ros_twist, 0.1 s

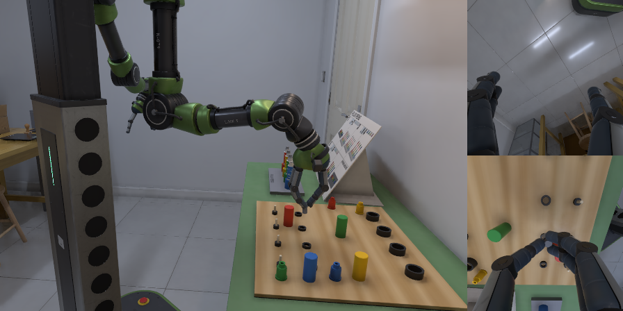R 241 -571 106, -3 0 -100, -74 67 2, 1, tips 0 -9 146, 12 9 147, -12 10 147. L 442 593 98, 0 0 -100, -100 0 0, 126, tips 0 75 145, 12 -74 147, -12 -74 147. Base. Camera -451 -983 433, 69 68 -26, 70 -71 2

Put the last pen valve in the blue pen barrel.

right_twist: {linear: {x: 0.172, y: 0.149, z: 0.050}, angular: {x: 0.01, y: 0.04, z: 0.53}}
right_gripper: {position: 0.000}
right_thumb: {thumb_x: 0.000, thumb_y: 0.000, thumb_z: 0.000}
right_index: {index_x: 0.000, index_y: 0.000, index_z: 0.000}
right_middle: {middle_x: 0.000, middle_y: 0.000, middle_z: 0.000}
left_twist: {linear: {x: 0.000, y: 0.000, z: 0.000}, angular: {x: 0.00, y: 0.00, z: 0.00}}
left_gripper: {position: 0.126}
left_thumb: {thumb_x: 0.000, thumb_y: 0.000, thumb_z: 0.000}
left_index: {index_x: 0.000, index_y: 0.000, index_z: 0.000}
left_middle: {middle_x: 0.000, middle_y: 0.000, middle_z: 0.000}
cmd_vel: {linear: {x: 0.000, y: 0.000}, angular: {z: 0.00}}
